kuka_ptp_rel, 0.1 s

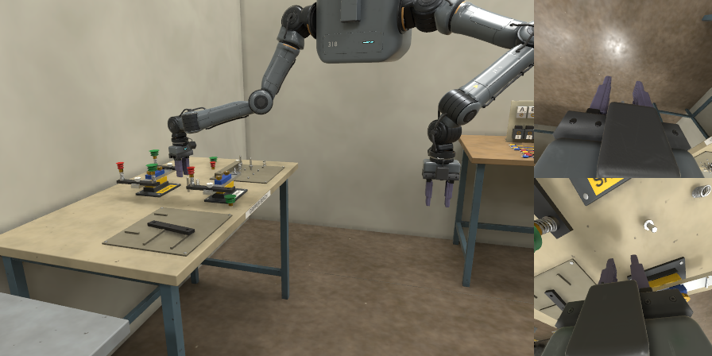R joints 19 14 50 60 39 -81 0, 345 -637 102, 0 0 -100, -100 -2 0, 28. L joints 38 69 -80 108 -54 -27 135, 301 371 137, 0 0 -100, 30 -96 0, 41. Torso joints 704. Base. Camera 1493 581 544, -79 -54 -28, -56 83 -3

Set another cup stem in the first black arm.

R: PTP_REL {A1 -0.42, A2 0.30, A3 1.46, A4 -0.12, A5 -0.86, A6 0.25, A7 -0.58}
